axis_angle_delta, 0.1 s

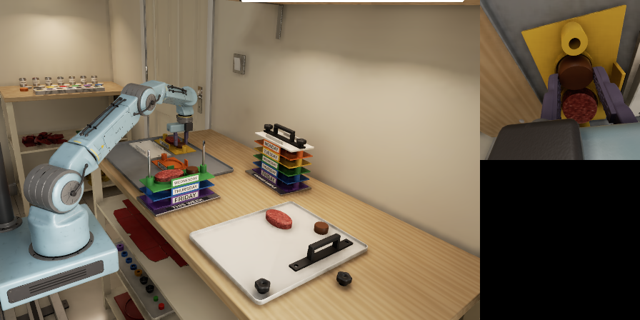R 646 359 38, -1 0 -100, -100 0 1, 37. Base. Camera -85 -985 546, 57 74 -36, 80 -60 6

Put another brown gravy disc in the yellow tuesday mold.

position: 0.0 0.0 -0.4; rotation: 0.91 -0.41 -0.06 0.1; gripper: 5.2
